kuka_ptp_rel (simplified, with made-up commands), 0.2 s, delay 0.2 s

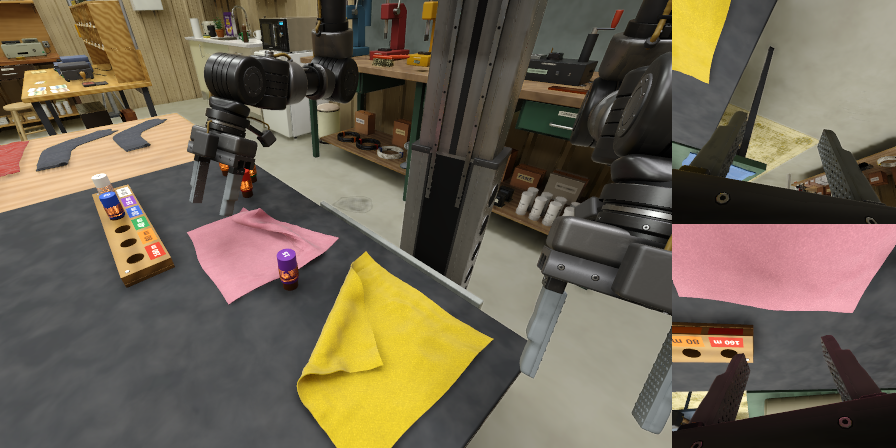R joints -11 5 -7 116 -1 -76 2, 434 -233 920, 49 3 -87, -13 99 -4, 66. L joints -11 0 5 120 2 -80 0, 432 298 946, 49 6 -87, -11 99 0, 66. Torso joints 945. Base. Camera 650 229 1189, -63 -53 -57, -63 78 -2

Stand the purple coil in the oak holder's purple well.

R: PTP_REL {A1 0.98, A2 0.19, A3 -6.10, A4 -0.48, A5 -0.26, A6 -1.56, A7 0.06}
L: PTP_REL {A1 0.00, A2 -0.17, A3 0.21, A4 0.00, A5 -0.11, A6 0.02, A7 -0.16}
